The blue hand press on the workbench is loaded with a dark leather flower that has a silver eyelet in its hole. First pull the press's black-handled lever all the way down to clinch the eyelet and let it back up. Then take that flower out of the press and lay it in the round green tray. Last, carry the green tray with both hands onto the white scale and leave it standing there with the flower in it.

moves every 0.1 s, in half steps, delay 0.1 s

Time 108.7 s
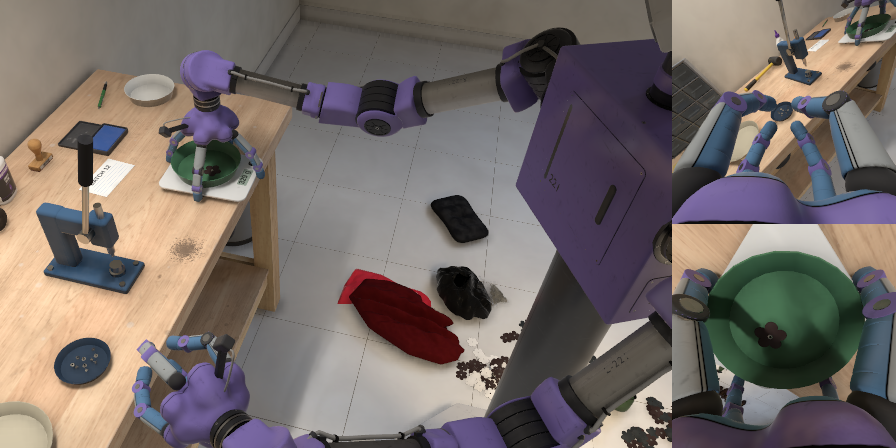C545 R435746548500600499520501598195t500384675i618499675m500605679r382499674 L444703375433523570562467571038t500529679i529500679m500471678r472500679

R520502584502498499500t500502500i494500502m500506498r505501502
R519502582502498499500t500502501i495500502m500504499r504501502
R518500582500498500500t500502501i496501502
R518500584500498500500m500502499r504501502
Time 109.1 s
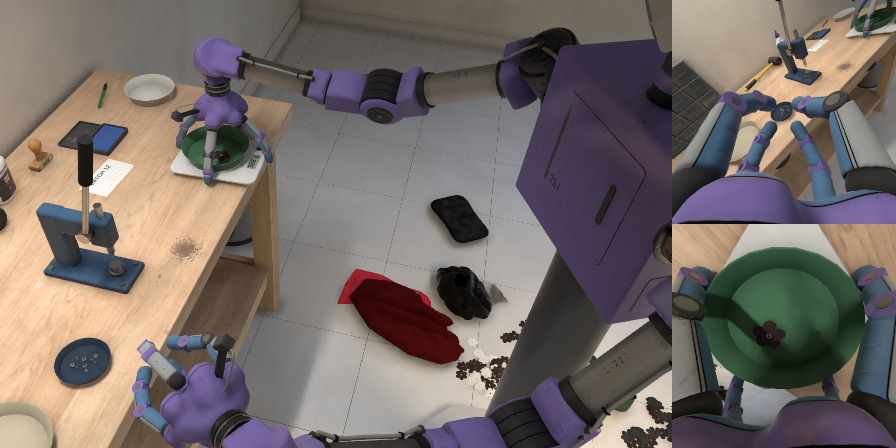C545 R439747564500600499518501598195t500381674i618498674m500613677r381499674 L444703375433523570562467571038t500529679i529500679m500471678r472500679

R518500584502498499500t500506502i493501503m500497500r508501503
R519500580502498499500t500509504i488501505m500492503r513501505
R518500578502498499500t499513505i482501507m500487505r519501507
R517498574504498501500t499510504i484501506m500491503r515500505
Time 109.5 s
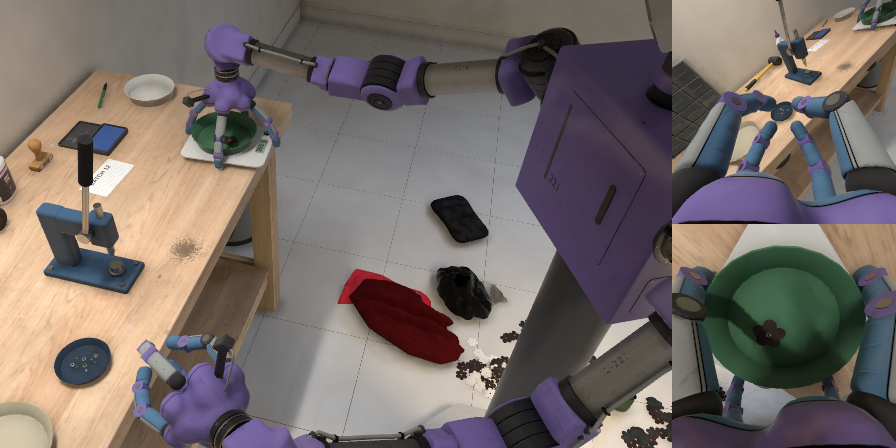C545 R442747580500600499517501599195t500383675i618499674m500606679r382500674 L444703375433523570562467571038t500529679i529500679m500471678r472500679

R515498566506500500500t499507503i488500505m500501500r511499504
R513500557505500503500t499504502i491498504m500509497r508498504
R510500547t499503501i493498503m500508497r506499503
R509500535503500503500t499502501i495499502m500506498r506500503
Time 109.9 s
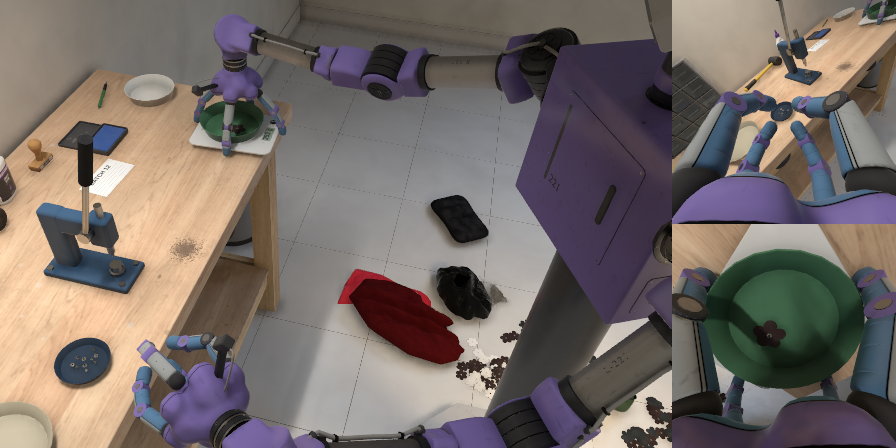C545 R445746591499600501516499599195t500382675i617500675m500609678r381499674 L444703375433523570562467571038t500529679i529500679m500471678r472500679

R505500526t499503501i497499501r506501502
R502500516m500503499r505501502
R500500508t500503501i497500501m500502499r504501502
Rt499505502i495500502m500499500r508501503
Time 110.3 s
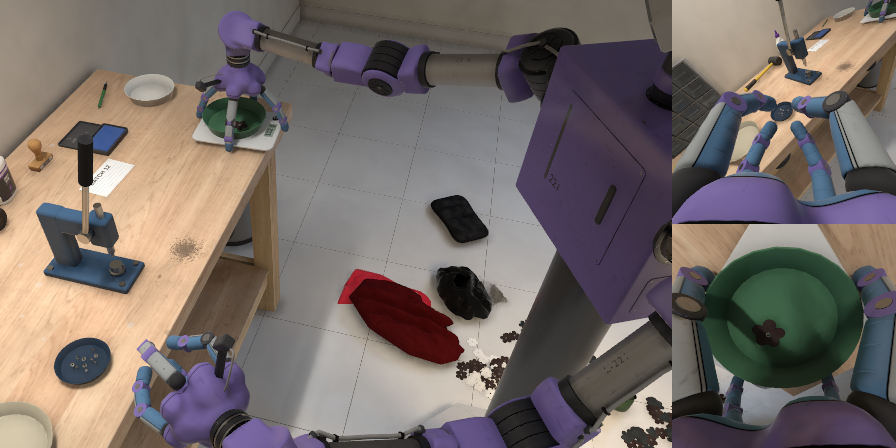C545 R445746594498600502517499599195t500381674i618499674m500613677r381499673 L444703375433523570562467571038t500529679i529500679m500471678r472500679

R501500504t499509503i490500504m500493502r514501505
Rt499512505i484500506m500487504r519501507
Rt499512505i483500506m500487504r519500507
Rt500503502i493499503m500499501r507499503
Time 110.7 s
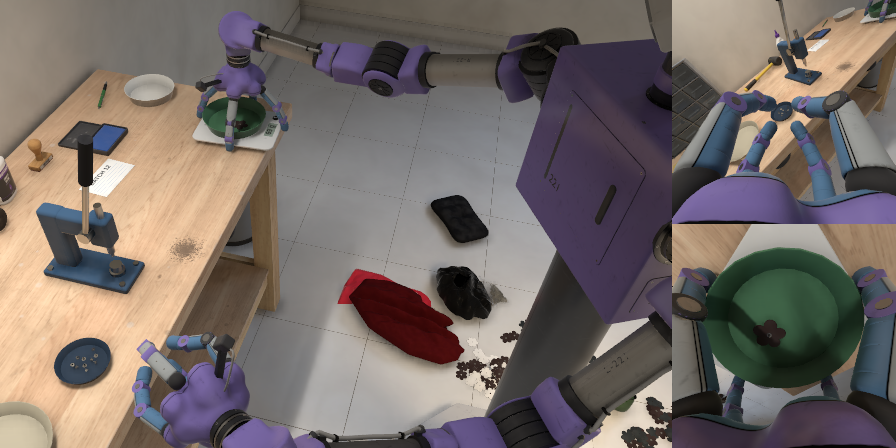C545 R445746593498600502517499599195t500384675i617500674m500602680r382501674 L444703375433523570562467571038t500529679i529500679m500471678r472500679

Rt500497498i501499499m500510497r498498499
Rt500495497i503499498m500514496r496498498
Rt500494495i505499496m500512495r495499496
Rt500488491i512500491m500520487r488500491
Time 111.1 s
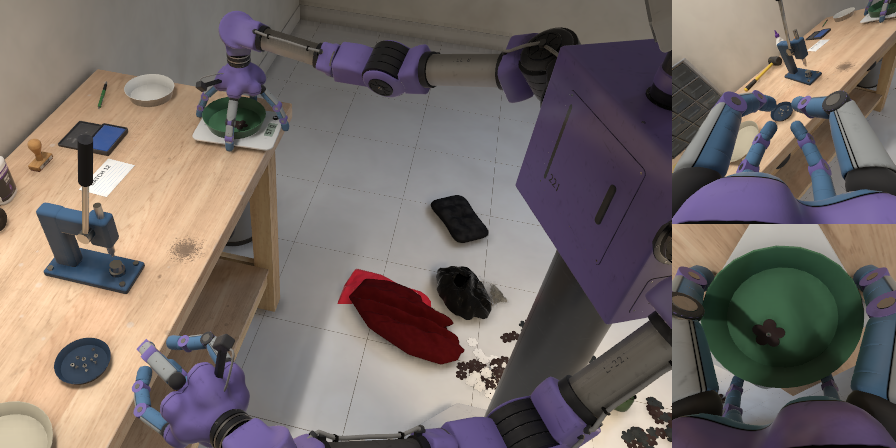C545 R446746594498600502517498599195t500379672i620499672m500613677r379499672 L444703375433523570562467571038t500529679i529500679m500471678r472500679

Rt500492494i509500494m500516490r493501495
Rt500496497i505501496m500511492
Ri500501500
Rt500501501m500500499
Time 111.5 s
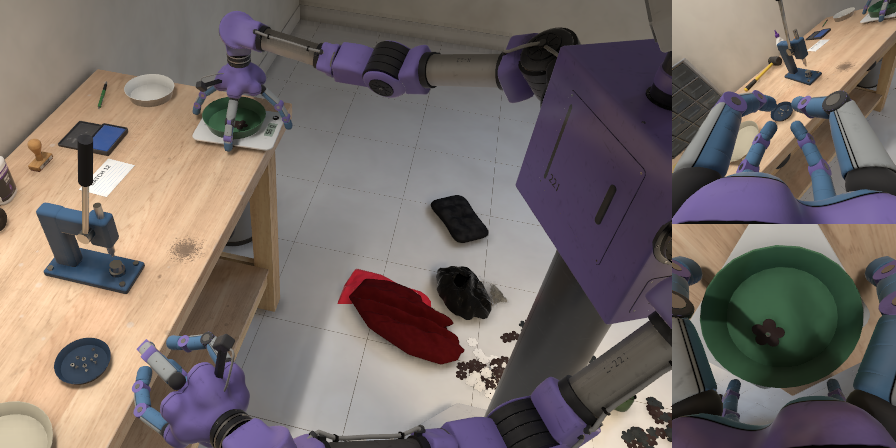C545 R445746594498600502516498599195t500372666i628500667m500628667r372500667 L444703375433523570562467571038t500529679i529500679m500471678r472500679

hold
R500492500
R500482500
R500470500
R500464500
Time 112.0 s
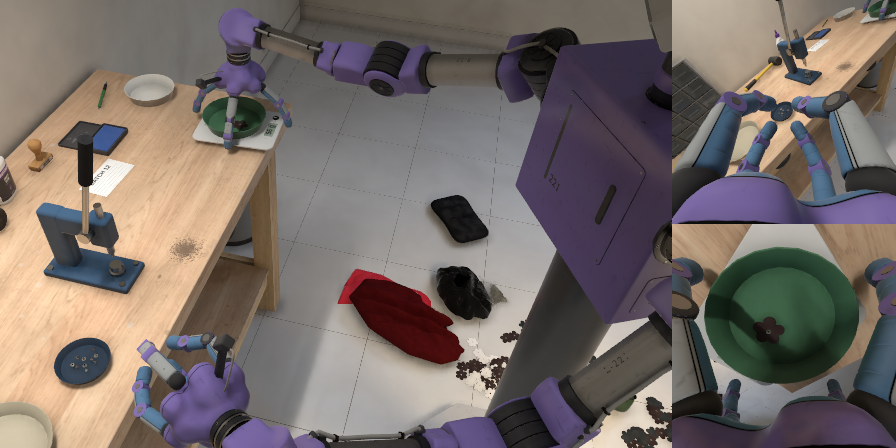C545 R445744594498600502517498599195t500372667i628500667m500628667r372500667 L444703375433523570562467571038t500529679i529500679m500471678r472500679

R502452499
R506442498
R509432496
R513426493
